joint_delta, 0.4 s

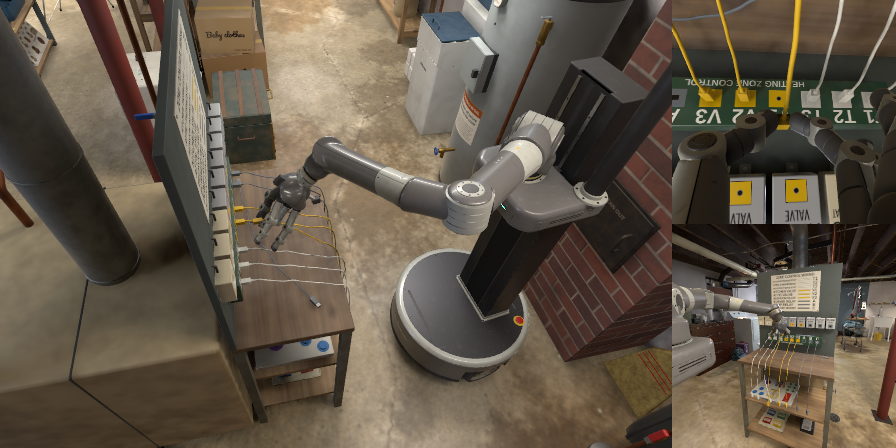R joints -36 84 -80 98 -29 -74 39, 810 -130 971, 71 0 -70, 6 100 6, 9, tips 0 -18 175, 30 93 177, 0 15 178, -30 93 177. Torso joints 815. Base. Camera 893 679 1919, -23 -59 -77, -95 32 3

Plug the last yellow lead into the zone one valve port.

R505507506489505509497491t500508497i500501500m500486494r500501500 B500500500
